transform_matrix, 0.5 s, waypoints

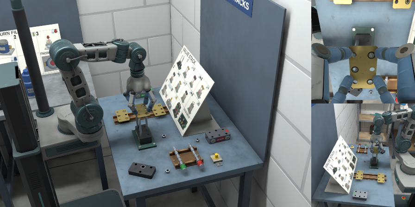R 350 -128 177, 0 0 -100, 65 -76 0, 66, tips 0 -42 157, 43 0 157, 0 42 157, -43 0 157. Base. Camera 3 -1466 1080, 25 80 -54, 94 -33 -5
matrix: 0.756 0.655 -0.001 0.350 0.655 -0.756 0.000 -0.128 -0.001 0.000 -1.000 0.177; gripper: 0.066; thumb: 0.000 -0.042 0.157; index: 0.043 0.000 0.157; middle: 0.000 0.042 0.157; ring: -0.043 0.000 0.157
base: 0.000 0.000 0.000

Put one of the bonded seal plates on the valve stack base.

matrix: 0.756 0.654 -0.001 0.350 0.654 -0.756 -0.001 -0.128 -0.001 0.000 -1.000 0.128; gripper: 0.051; thumb: 0.000 -0.034 0.155; index: 0.029 0.000 0.154; middle: 0.000 0.028 0.154; ring: -0.029 0.000 0.154
base: 0.000 0.000 -0.001
